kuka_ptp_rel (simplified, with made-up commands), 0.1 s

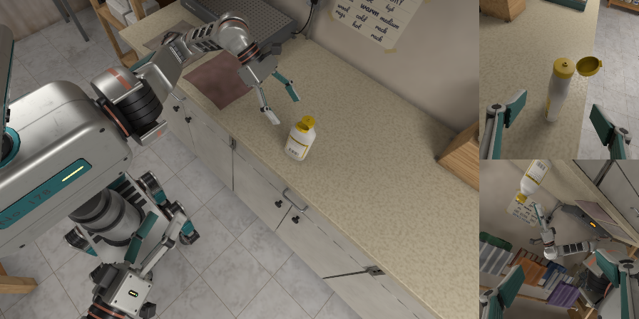R joints 70 19 -60 113 -75 52 -97, 355 152 277, -39 91 -12, -62 -35 -70, 110. L joints 125 138 -81 137 -116 92 157, 313 619 200, 76 10 -64, 13 -99 0, 100. Torso joints 253. Camera 565 161 851, -31 32 -89, 70 71 2

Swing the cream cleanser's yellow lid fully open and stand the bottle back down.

L: PTP_REL {A1 -0.72, A2 -0.12, A3 2.83, A4 -0.45, A5 1.22, A6 1.78, A7 -0.76}
